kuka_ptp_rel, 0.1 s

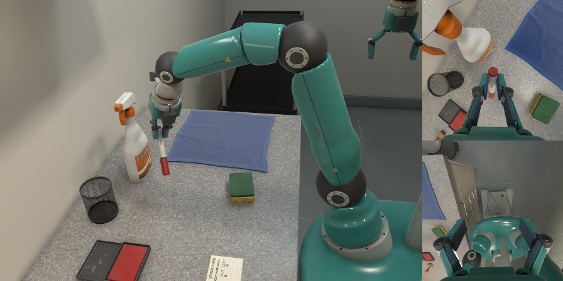R joints -45 40 50 -14 104 43, 435 60 300, 0 0 -100, 0 -100 0, 96. L joints 80 -7 99 10 47 -54, 166 659 183, 24 33 -91, 55 -82 -15, 15. Torso joints 543. Camera -610 323 728, 79 20 -57, 21 -98 -5

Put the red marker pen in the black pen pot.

L: PTP_REL {A1 4.64, A2 1.19, A3 -1.86, A4 6.77, A5 0.66, A6 -5.27}
L: GRIP(0.5)
